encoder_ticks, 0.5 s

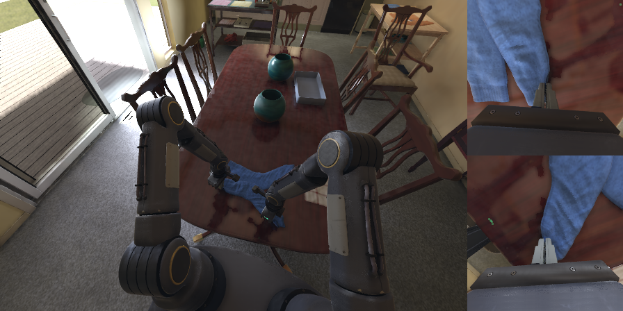R joints -25 70 -5 104 -50 19 -3, 396 -21 758, 2 -1 -100, 96 -27 3, 2. L joints 13 59 2 99 -54 26 -67, 467 235 757, 2 -1 -100, -96 27 -2, 2. Torso joints 568. Base. Camera 46 26 1576, 59 20 -78, 32 -95 0
1764,2840,1990,3236,1481,2269,2015,2,2196,2723,2074,3173,1430,2345,1281,2,568,0,0,2048

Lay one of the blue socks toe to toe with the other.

1806,2793,2040,3236,1505,2330,1961,4,2205,2692,2115,3163,1468,2413,1241,0,569,0,0,2048
